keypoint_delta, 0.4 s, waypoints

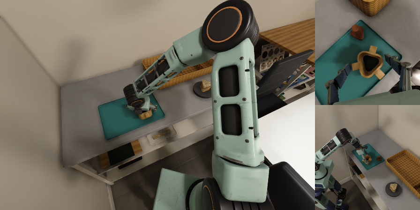R -83 642 454, 3 91 41, 100 1 -8, 118. Camera 695, 0 80 60, 100 0 0

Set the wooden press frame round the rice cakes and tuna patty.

R500500500523500497477499501
